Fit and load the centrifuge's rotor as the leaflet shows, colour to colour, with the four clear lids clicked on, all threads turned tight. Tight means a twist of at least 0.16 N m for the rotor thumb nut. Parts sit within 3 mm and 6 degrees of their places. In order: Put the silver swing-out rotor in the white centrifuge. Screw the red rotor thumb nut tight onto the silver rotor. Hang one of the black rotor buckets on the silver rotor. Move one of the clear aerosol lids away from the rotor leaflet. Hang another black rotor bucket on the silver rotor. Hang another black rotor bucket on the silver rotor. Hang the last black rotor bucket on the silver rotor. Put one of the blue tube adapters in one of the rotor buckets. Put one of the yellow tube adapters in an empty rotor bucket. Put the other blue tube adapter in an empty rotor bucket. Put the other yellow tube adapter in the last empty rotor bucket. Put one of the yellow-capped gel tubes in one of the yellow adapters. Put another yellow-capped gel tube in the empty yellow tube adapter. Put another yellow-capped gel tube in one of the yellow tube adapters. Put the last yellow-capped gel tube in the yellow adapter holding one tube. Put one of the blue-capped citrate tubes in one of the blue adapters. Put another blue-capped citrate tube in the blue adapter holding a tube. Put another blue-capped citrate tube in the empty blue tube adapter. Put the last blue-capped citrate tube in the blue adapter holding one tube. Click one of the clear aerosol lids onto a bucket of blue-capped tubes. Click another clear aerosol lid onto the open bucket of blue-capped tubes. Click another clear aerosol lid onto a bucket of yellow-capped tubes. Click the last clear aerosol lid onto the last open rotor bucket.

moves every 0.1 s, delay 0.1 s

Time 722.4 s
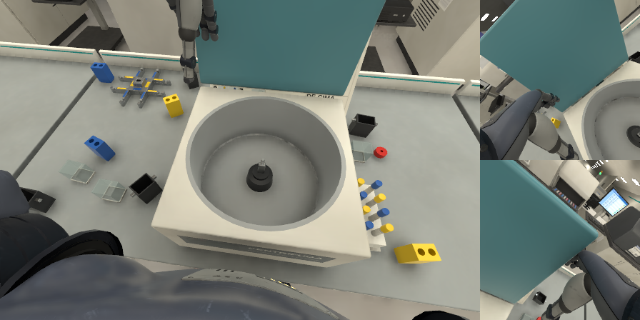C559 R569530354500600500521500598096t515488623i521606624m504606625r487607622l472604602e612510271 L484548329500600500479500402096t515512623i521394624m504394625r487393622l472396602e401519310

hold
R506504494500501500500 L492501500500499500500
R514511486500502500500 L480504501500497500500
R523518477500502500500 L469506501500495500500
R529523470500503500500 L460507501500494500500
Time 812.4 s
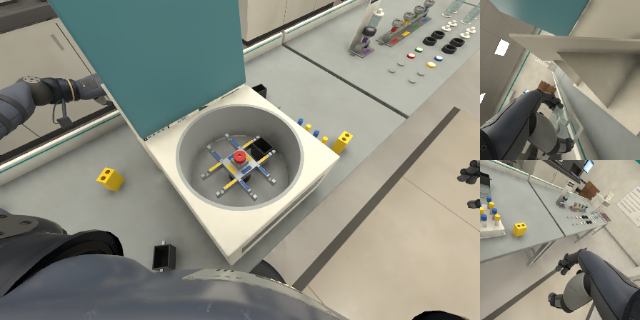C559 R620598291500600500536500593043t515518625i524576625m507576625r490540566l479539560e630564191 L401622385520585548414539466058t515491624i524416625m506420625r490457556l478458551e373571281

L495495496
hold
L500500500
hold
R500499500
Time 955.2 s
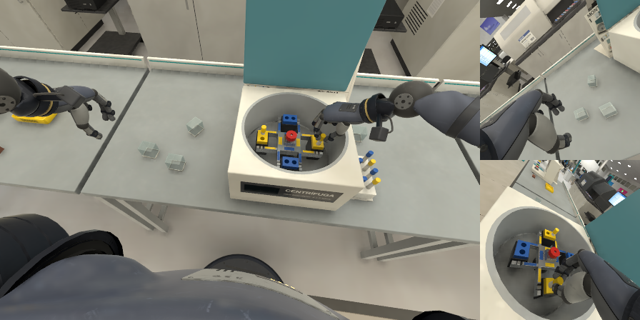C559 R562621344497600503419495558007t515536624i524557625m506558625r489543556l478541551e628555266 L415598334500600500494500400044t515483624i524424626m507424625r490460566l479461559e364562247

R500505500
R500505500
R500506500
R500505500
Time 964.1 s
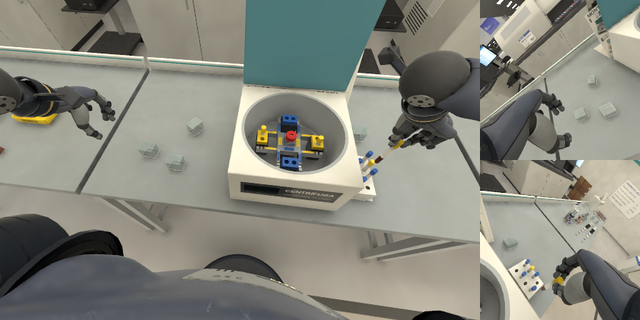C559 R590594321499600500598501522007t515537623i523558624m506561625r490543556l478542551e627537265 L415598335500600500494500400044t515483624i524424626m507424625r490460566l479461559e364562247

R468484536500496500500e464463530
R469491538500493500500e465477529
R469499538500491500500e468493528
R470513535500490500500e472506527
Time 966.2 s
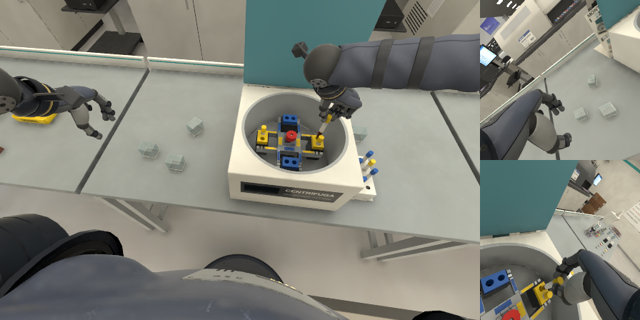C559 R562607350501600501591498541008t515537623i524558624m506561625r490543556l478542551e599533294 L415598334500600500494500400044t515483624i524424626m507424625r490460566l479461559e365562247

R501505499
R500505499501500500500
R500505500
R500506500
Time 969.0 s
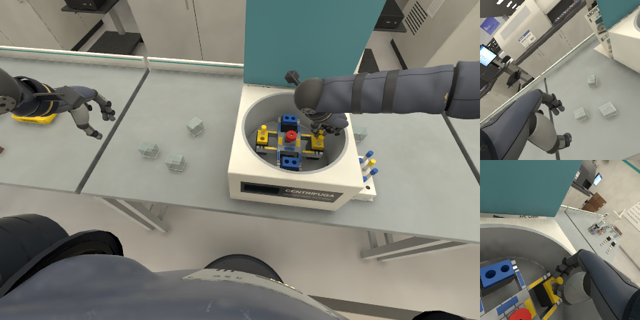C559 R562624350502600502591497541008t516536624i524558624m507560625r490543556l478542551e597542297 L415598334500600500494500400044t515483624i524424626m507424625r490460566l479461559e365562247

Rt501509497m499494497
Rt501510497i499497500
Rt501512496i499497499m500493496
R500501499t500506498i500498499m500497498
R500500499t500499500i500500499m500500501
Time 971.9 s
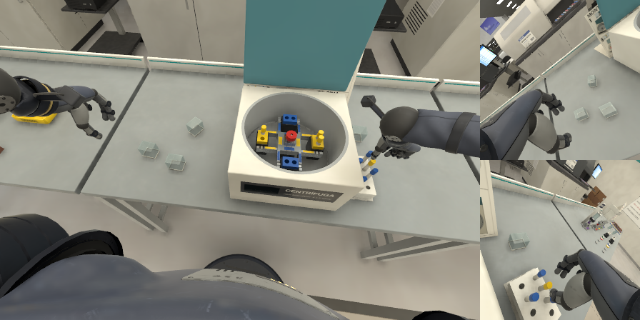C559 R608632336500600500592500539029t515525624i524569625m506569625r490540566l478539559e627546268 L415598334500600500494500400044t515483624i524424626m507424625r490460566l479461559e364562247

R500512500
R500524500
R500525500501499500500e496511507
R500518501e496506506
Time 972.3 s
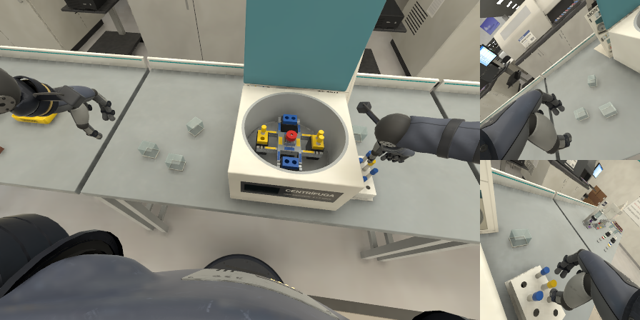C559 R608639336500600500592500539029t515525624i524569625m506569625r490540566l478539559e626549269 L415598334500600500494500400044t515483624i524424626m507424625r490460566l479461559e365562247

R500510500
R500504499
hold
hold
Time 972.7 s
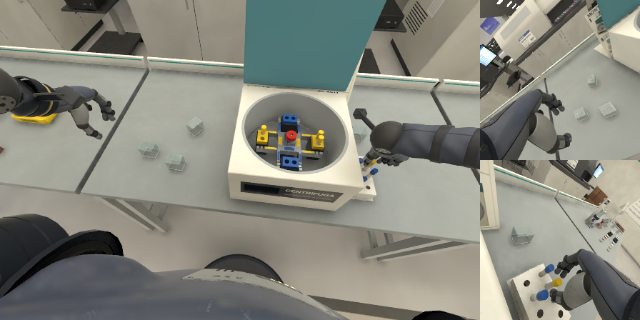C559 R608643336500600501592500539029t515525624i524569625m506569625r490540566l478539559e625551271 L415598334500600500494500400044t515483624i524424626m507424625r490460566l479461559e365562247

hold
R500501500499501501500t500508500i500493500m500492500
R499502500t500512500i500489500m500488500
Rt500506500i500494500m500495500
Rt500505499m500498499l501500499
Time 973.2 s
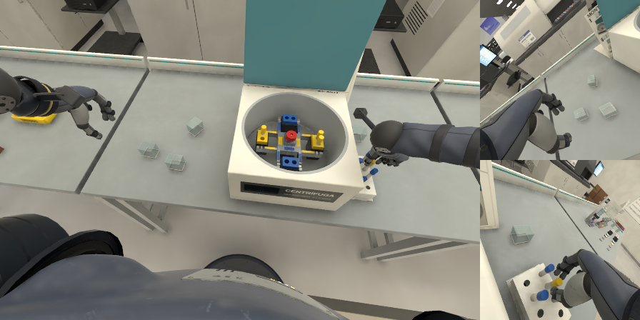C559 R608643336499600500592501539016t515531624i524563625m506562625r490540566l478539559e625551271 L415598334500600500494500400044t515483624i524424626m507424625r490460566l479461559e365562247

Rt501509497i499497499m500496498r500500497l501500498
Rl501500497
Rt500505498i500497499r500500497
Rt500506498r500500497l501500497
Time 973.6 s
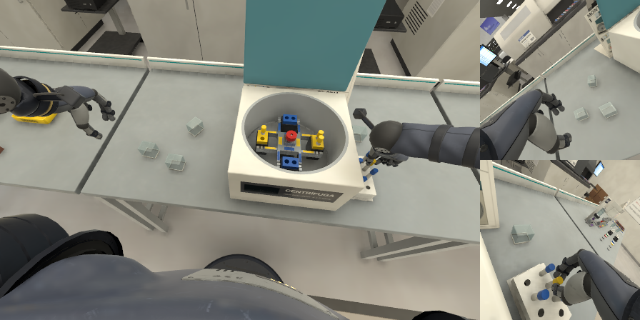C559 R608643336499600500592501539009t516536624i523559625m506560625r490540564l479539557e625551271 L415598334500600500494500400044t515483624i524424626m507424625r490460566l479461559e364562247

Ri500497499m500495498r500500497
Rt500507498r500500497l500500498
R500499500r500500497l500500498
R500491500l500500498
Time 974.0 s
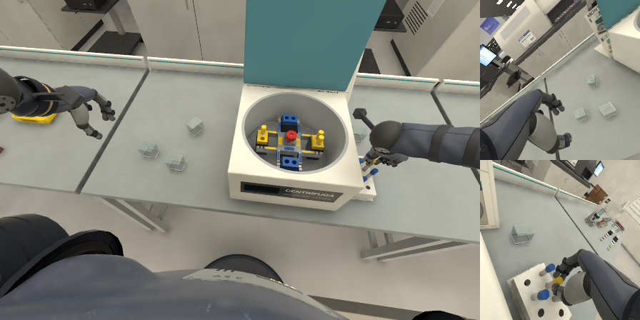C559 R608643336499600500592501539009t516536623i524559625m507560625r490540560l479539554e625551271 L415598334500600500494500400044t515483624i524424626m507424625r490460566l479461559e365562247

R500482500
R500477499r500501499l500501499
R500475499
R500468500e504483492
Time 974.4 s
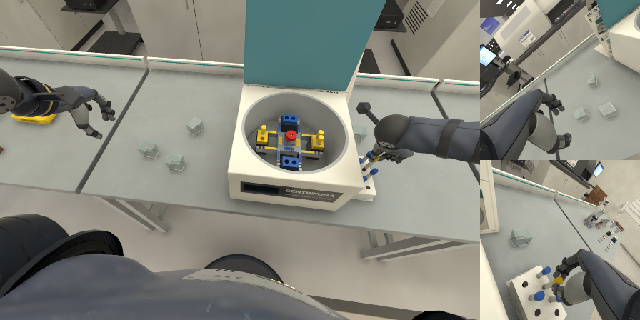C559 R608635336499600500592501539009t516536623i524559625m507560625r491540558l479540552e627547268 L415598334500600500494500400044t515483624i524424626m507424625r490460566l479461559e365562247

R499461501500498500500r499501499l500501499e504481491
R495457501500493500500e506480486
R491457501499487500500e505481486
R489462501499484500500r500502499l500501499e505484486
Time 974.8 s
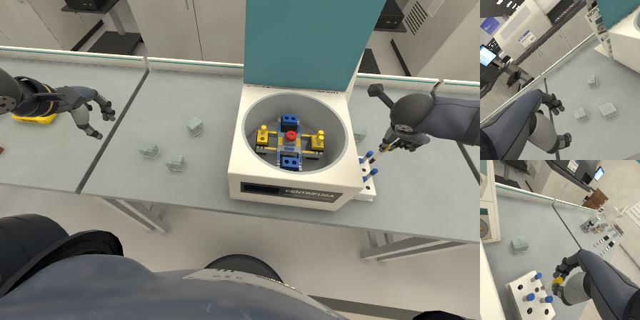C559 R607621336499600500590501543009t516536623i524559625m507560625r490541557l478541551e628541264 L415598334500600500494500400044t515483624i524424626m507424625r490460566l479461559e364562247

R487467502500482500500
R487472503500481500500
R487475503500482500500
R486476503500482500500
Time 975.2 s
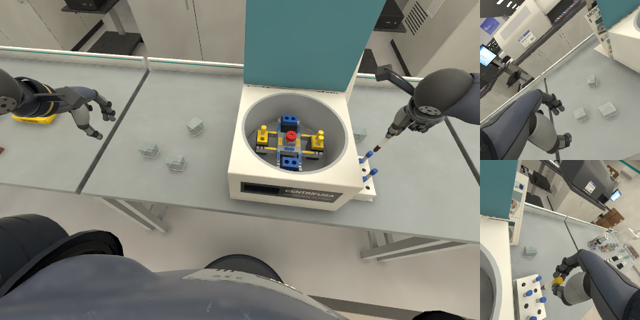C559 R602606337500600499576500565009t516536623i524559625m507560625r490543556l478542551e630535259 L415598335500600500494500400044t515483624i524424626m507424625r490460566l479461559e365562247

R485478502500482500500
R484481503500482501500
R483483503500481501500e500492494
R481485503500481500500
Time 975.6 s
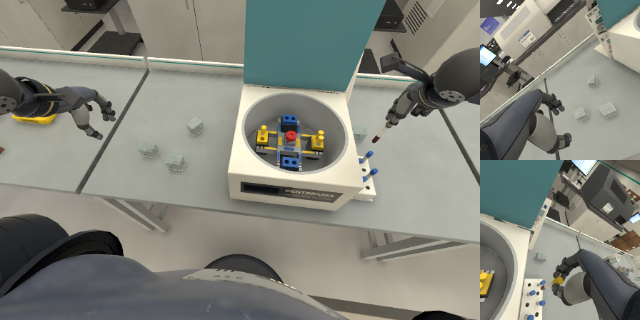C559 R595596338500600499555500583009t516536623i524559625m507560625r490543556l478542551e631533255 L415598334500600500494500400044t515483624i524424626m507424625r490460566l479461559e365562247

R479486503500482500500
R477489504500482500500
R477491504500482500500
R476493504500482501500
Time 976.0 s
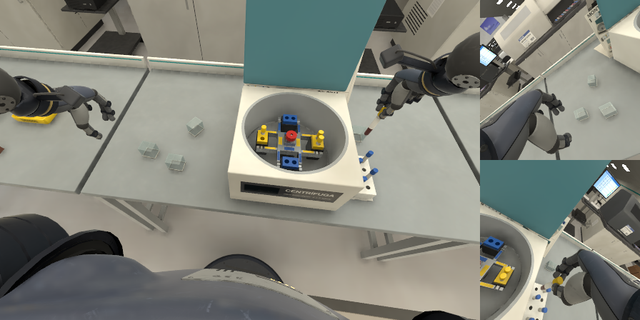C559 R586590340501600499529500596009t516536623i524559625m507560625r490543556l478542551e631530255 L415598334500600500494500400044t515483624i524424626m507424625r490460566l479461559e365562247

R475494505500482501500
R473496505500482500500
R472497505500482500500e494495511
R471499504500482501500e493495512
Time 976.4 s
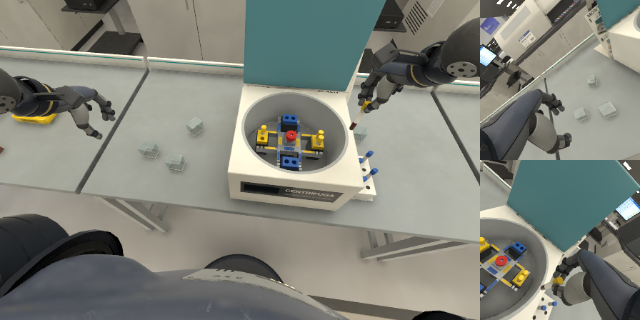C559 R575587342501600499502501600009t516536623i524559625m507560625r490543556l478542551e629529258 L415598335500600500494500400044t515483624i524424626m507424625r490460566l479461559e364562247

R470500505500481501500
R470501505500481500500
R471501504500482500500
R472502504500482501500
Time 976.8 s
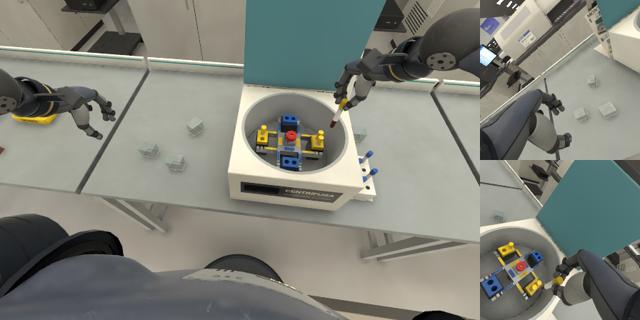C559 R562588344501600499474501596009t516536623i524559625m507560625r490543556l478542551e625528265 L415598335500600500494500400044t515483624i524424626m507424625r490460566l479461559e364562247

R472502504500482501500
R473503504500482500500e489501516
R473503504500482500500e488502517
R474503504500482501500e489504516
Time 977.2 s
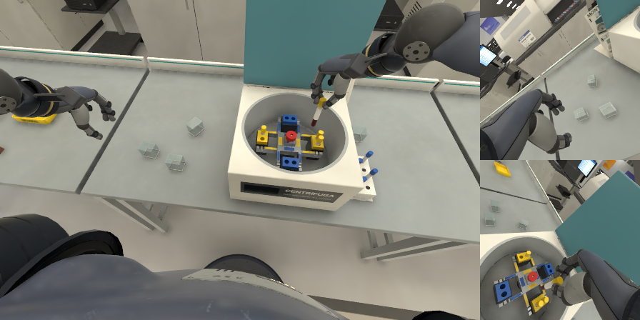C559 R550588346501600499448501586009t516536623i524559625m507560625r490543556l478542551e621529272 L415598334500600500494500400044t515483624i524424626m507424625r490460566l479461559e364562247

R475504504501482501500e489509517
R476506503500482500500e489511517
R477506503500481500500e488512517
R478506503500481500500e486511517
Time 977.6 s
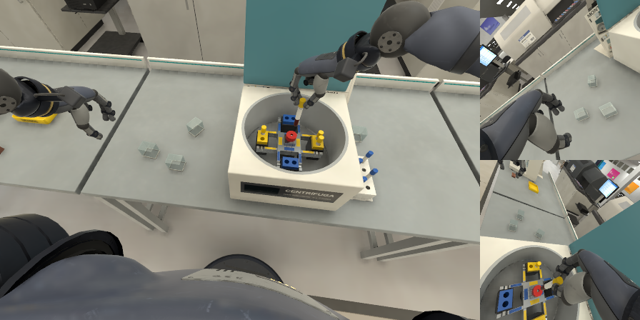C559 R537591347501600499424501566009t516536623i524559625m507560625r490543556l478542551e614534281 L415598335500600500494500400044t515483624i524424626m507424625r490460566l479461559e364562247

R479507503500482500500
R479508503500482501500
R479509502500482501500
R480509502501482500500
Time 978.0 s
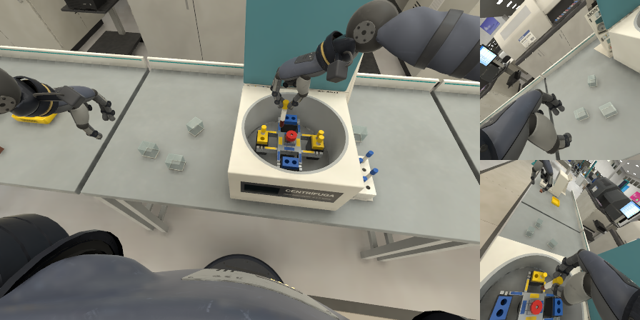C559 R529593349501600499411501545009t516536623i524559625m507560625r490543556l478542551e610538287 L415598334500600500494500400044t515483624i524424626m507424625r490460566l479461559e365562247

R480510502501482500500m499495498
R482513502500483500500
R485517502500486500500
R491520501500492500500e490512507
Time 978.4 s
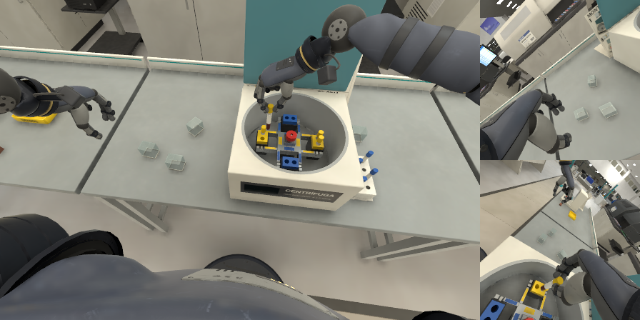C559 R520598350501600500402501520008t516536623i524559625m506560625r490543556l478542551e602545294 L415598334500600500494500400044t515483624i524424626m507424625r490460566l479461559e365562247

R497519500500497500500e496508502
R501513499
R501506499
hold
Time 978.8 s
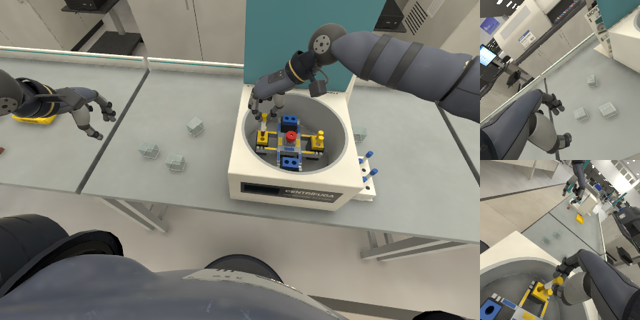C559 R518606350501600500401501512008t516536623i524559625m506559625r490543556l478542551e598550296 L415598334500600500494500400044t515483624i524424626m507424625r490460566l479461559e364562247

hold
R500500500
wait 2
R501501499500500501500
R502503499500500502500
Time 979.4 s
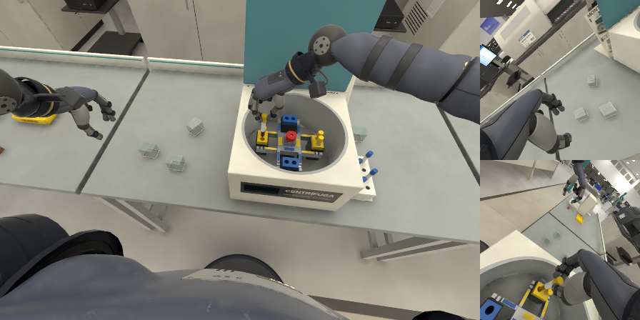C559 R518606350501600500401501512008t516536623i524559625m506559625r490543556l478542551e599550296 L415598334500600500494500400044t515483624i524424626m507424625r490460566l479461559e364562247

R503504499499500502500
R503503499499500502500
R502503499
R500505499
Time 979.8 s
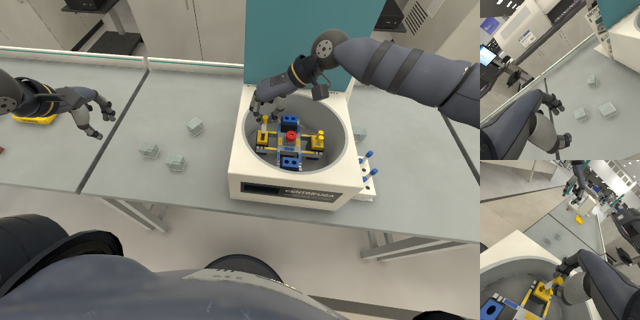C559 R519608350498600499401498512008t516536623i524559625m506559625r490543556l478542551e600552295 L415598334500600500494500400044t515483624i524424626m507424625r490460566l479461559e364562247

R499506500
R500506500
R500505500
R500505500
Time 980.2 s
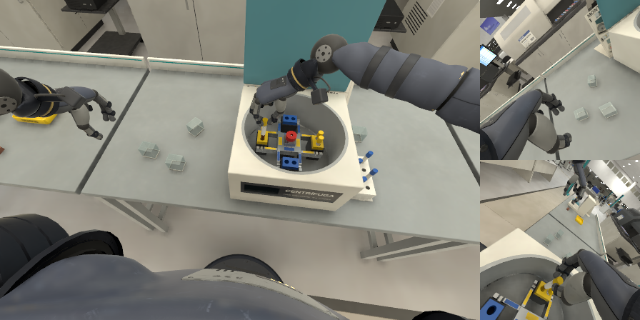C559 R519610349498600499401498512008t516536623i524559625m506559625r490543556l478542551e600554295 L415598334500600500494500400044t515483624i524424626m507424625r490460566l479461559e365562247

R500505500
R500505500
R500505500
R500506500
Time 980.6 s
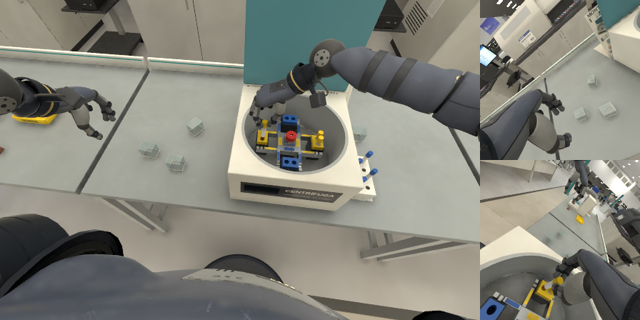C559 R519612350498600499401498512008t516536623i524559625m506559625r490543556l478542551e600555295 L415598334500600500494500400044t515483624i524424626m507424625r490460566l479461559e365562247

R501506500t499506499i499497499
R501505500
R500505500
R500505500t500507498m500495498
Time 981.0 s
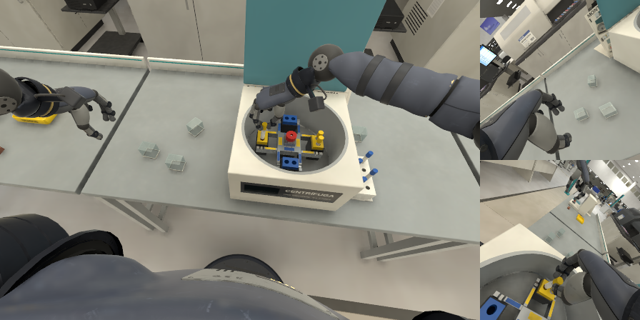C559 R519615350498600499401498512008t515536624i523558625m506559625r490543556l478542551e600556295 L415598334500600500494500400044t515483624i524424626m507424625r490460566l479461559e365562247

R500506500
R500506500
R500505499e500500500
R500505499e500500500
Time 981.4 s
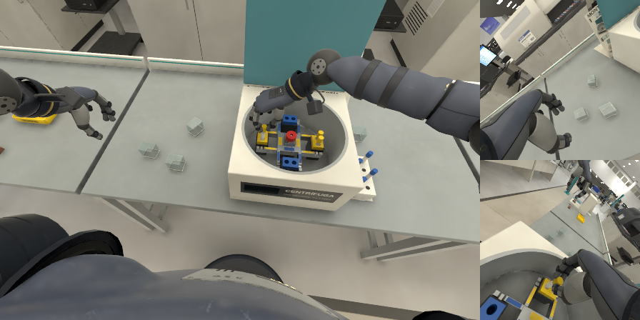C559 R519618350498600499401498512008t515536624i523558625m506559625r490543556l478542551e599558295 L415598334500600500494500400044t515483624i524424626m507424625r490460566l479461559e365562247

R500505500e500500500
R500505500e500501500
R500505500
R500505500
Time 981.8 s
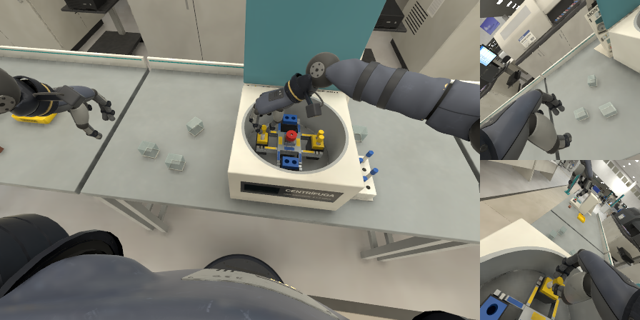C559 R519619349498600499401498512008t515536624i523558625m506559625r490543556l478542551e599557295 L415597334500600500494500400044t515483624i524424626m507424625r490460566l479461559e365562247

R500505500
R500506500
R500506500
R500505500
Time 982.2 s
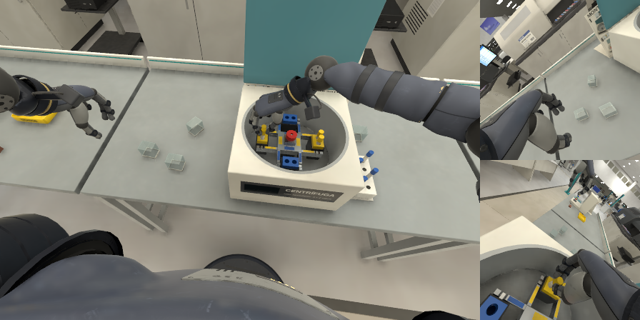C559 R519621350498600499401498512008t515536624i523558625m506559625r490543556l478542551e599559295 L415597334500600500494500400044t515483624i524424626m507424625r490460566l479461559e365562247

R500505500
R501505500
hold
R501502499t501508498i500496499m500494498
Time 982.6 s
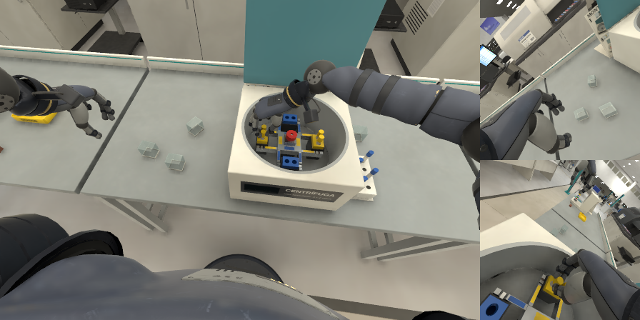C559 R519623350498600499401498512008t515536624i523558625m506559625r490543556l478542551e599560295 L415597334500600500494500400044t515483624i524424626m507424625r490460566l479461559e365562247

Rt501510497
R500502500t501511496i499495498m500493497
Rt501509497i499496499m500494498
R500500500t500503499i500499499m500498499
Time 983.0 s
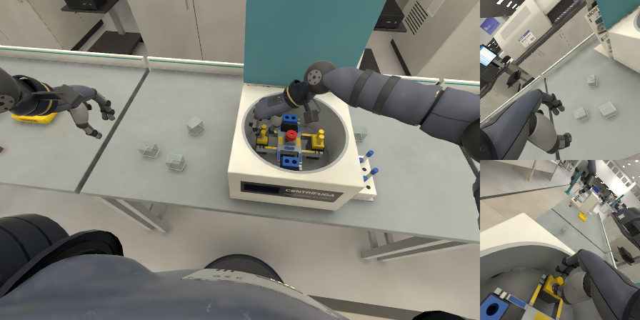C559 R519623350497600500401498512007t515536624i524558624m506559625r490543556l478542551e599560295 L415597335500600500494500400044t515483624i524424626m507424625r490460566l479461559e365562247

R501499499t500499500i500501500m500501500
R501498499t500498500i500502500m500502500
R501495500t500497500i500504500m500503500
R500487500t500496500i500505500m500504500
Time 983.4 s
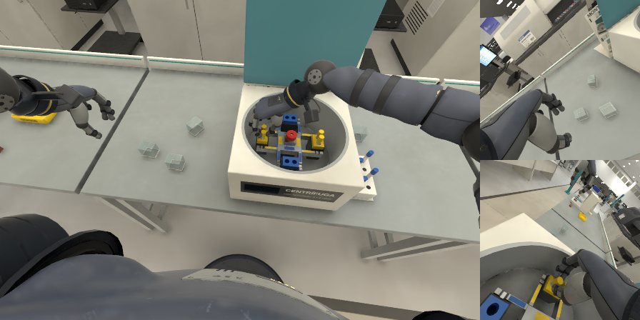C559 R519623349498600499401498512011t515534624i524559624m506561625r490543556l478542551e599560295 L415597334500600500494500400044t515483624i524424626m507424625r490460566l479461559e365562247

R503479499500501500500t500492500i500508500m500508500r500500503l500498504
R516477495500505500500i500506501m500506500r500499504l500499503
R531479490500509500500r500498507l501498506e530483480
R543480487500511500500l501499503e537480472
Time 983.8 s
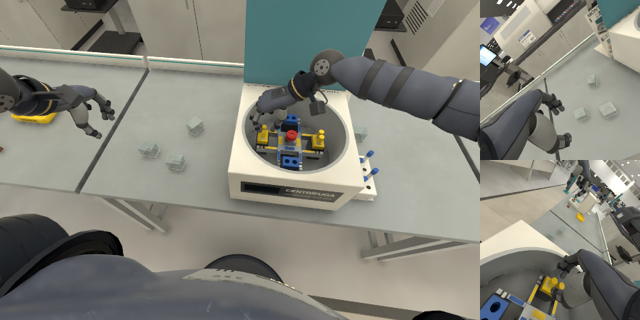C559 R522616348498600499401498515025t515527624i524567625m506568625r490542559l478540553e603556293 L415597334500600500494500400044t515483624i524424626m507424625r490460566l479461559e365562247

R549481485500512500500r500500503l500500503
R550484485500511499500r500500502l500500502
R550486487500510499500r500500502
R551491488499507500500t500499500e527496464
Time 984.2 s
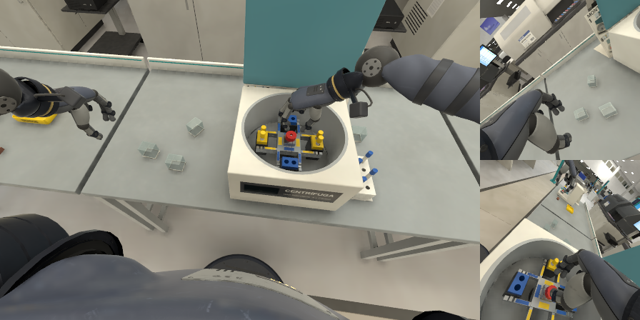C559 R542608343498600501405498532028t515526624i524568625m506569625r490541564l478540557e618550279 L415598335500600500494500400044t515483624i524424626m507424625r490460566l479461559e364562247

R552494489499505500500r500499501l501500501e523495465
R553498489499505499500r500499501
R553502489500506499500l500500501
R552507489500509499500
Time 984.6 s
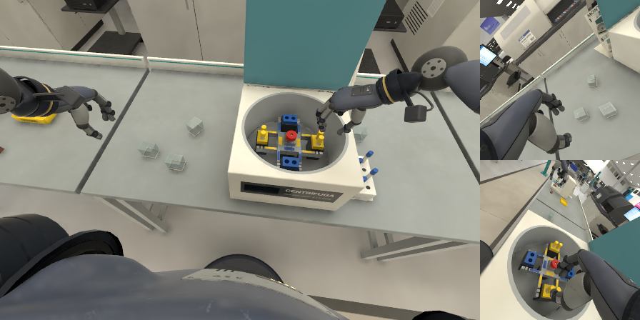C559 R568605337499600500409499542029t515525624i524568625m506569625r490540566l479539559e631549259 L415598334500600500494500400044t515483624i524424626m507424625r490460566l479461559e364562247

R552510488499512499500
R551514488499514500500e512503466
R550517488500515500500e509503467
R548521488500515499500e507504470
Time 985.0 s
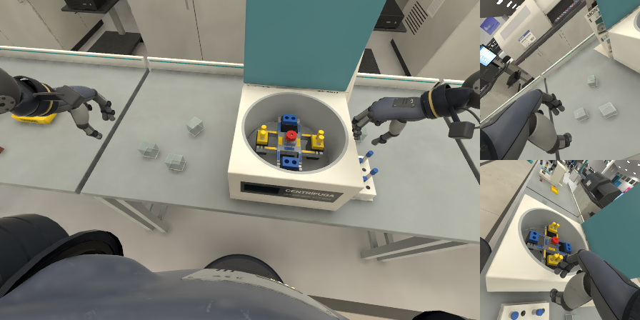C559 R588609332499600500417499556029t515525624i524568625m506569625r490540566l478539559e636550248 L415598335500600500494500400044t515483624i524424626m507424625r490460566l479461559e364562247

R544526489500515499500e505505475
R531532493500511499500e502506487
R516536496500505500500
R506533499500502500500
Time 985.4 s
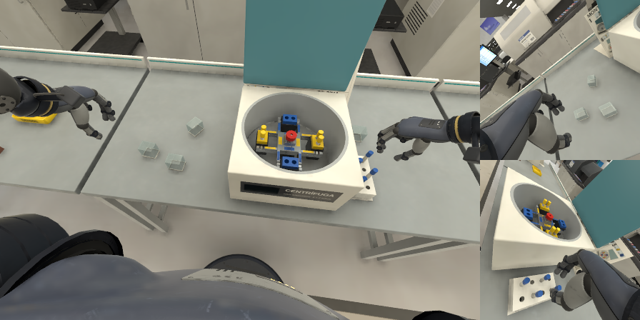C559 R606621328500600500431500572029t515525624i524568625m506569625r490540566l478539559e638553237 L415598335500600500494500400044t515483624i524424626m507424625r490460566l479461559e364562247

R501525500
R500513500
R500505500
hold
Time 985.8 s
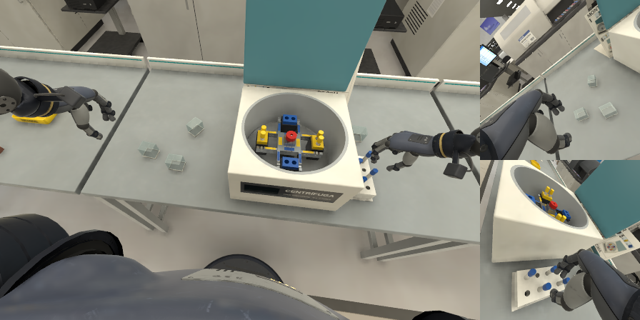C559 R607632327500600500432500573029t515525624i524568625m506569625r490540566l478539559e637556238 L415598334500600500494500400044t515483624i524424626m507424625r490460566l479461559e364562247

hold
hold
R499512500
R499524499
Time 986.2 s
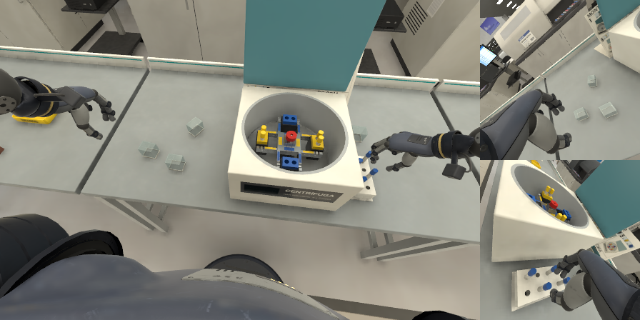C559 R607633328500600500432500573029t515525624i524568625m506569625r490540566l478539559e637556239 L415598334500600500494500400044t515483624i524424626m507424625r490460566l479461559e365562247

R500525499500500499500
R500518500
R500510500
R500504500
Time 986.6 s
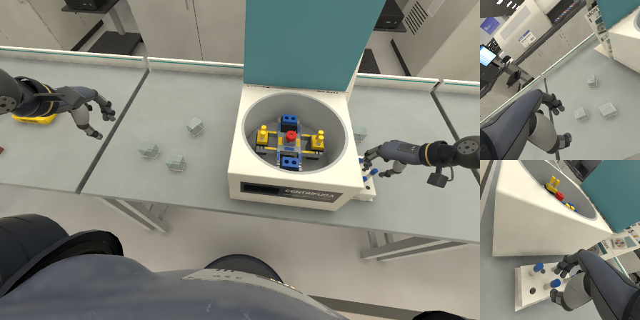C559 R607642327501600500432500573029t515525624i524568625m506569625r490540566l478539559e637560241 L415598334500600500494500400044t515483624i524424626m507424625r490460566l479461559e364562247

hold
hold
R501501499500500501500t500503500i500496500m500496500
R502502497t500511500i500489500m500489500
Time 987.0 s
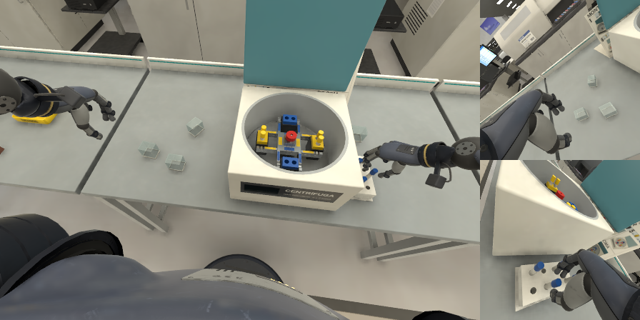C559 R607643327500600500432500573028t515525624i524568625m506569625r490540566l478539559e637560241 L415598334500600500494500400044t515483624i524424626m507424625r490460566l479461559e365562247

Rm500489500
Rt500506500i500494500m500495500
Rt500500501i500497500m500497500
Rt501503499i499497499m500498499
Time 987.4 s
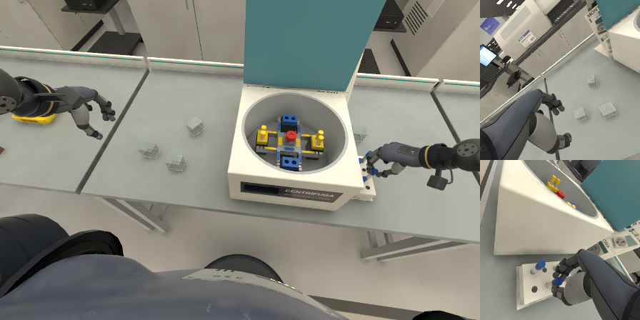C559 R608643327500600500432500573011t515533625i524558626m506559626r490540566l478539559e637560241 L415598334500600500494500400044t515483624i524424626m507424625r490460566l479461559e364562247

Rt501509497i499495498m500496498r500500497l501500498
Rt502514495i499494498m500495497
Rt501511496i499496498m500496498r500500497l501500497
Rt501509497i499495498m499495498r500500497
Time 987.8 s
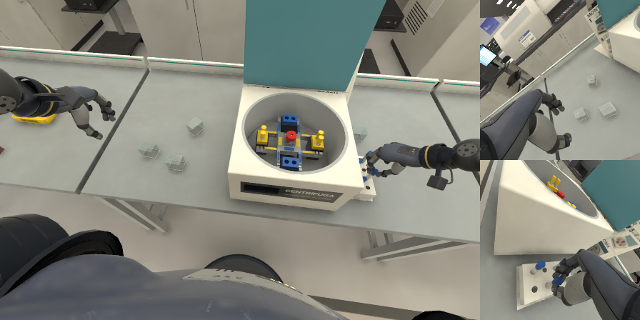C559 R608643327500600500432500573008t515535624i524557625m507558625r490540563l479539557e637560241 L415598334500600500494500400044t515483624i524424626m507424625r490460566l479461559e364562247

R500499500r500500497l500500498
R500491500t500508498i499495499r500500497l500500498
R500482500r500500497l500501498
R500478500
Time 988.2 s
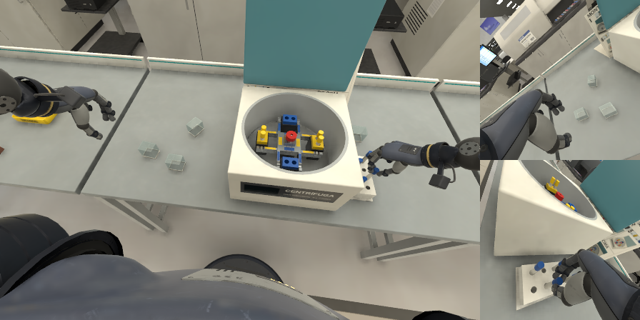C559 R608641327500600500432500573008t515534624i524557625m506558625r490540560l479540555e637560240 L415598334500600500494500400044t515483624i524424626m507424625r490460566l479461559e364562247

R500476500m500496499r500501498l500501498e502489495
R500469500
R500463500
R497456501t501509497r499501499l500501498
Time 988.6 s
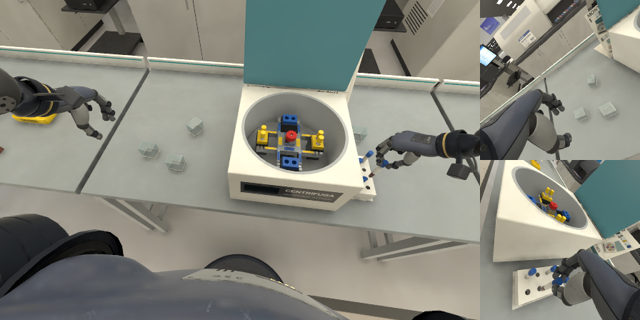C559 R608628327500600500432500573008t515534624i524557625m506558625r490540558l479541553e638555237 L415598334500600500494500400044t515483624i524424626m507424625r490460566l479461559e364562247

R494451504
R488452508
R482455512499499500500m500495498r500501499e498487512 Le500499500
R476458517e497487519
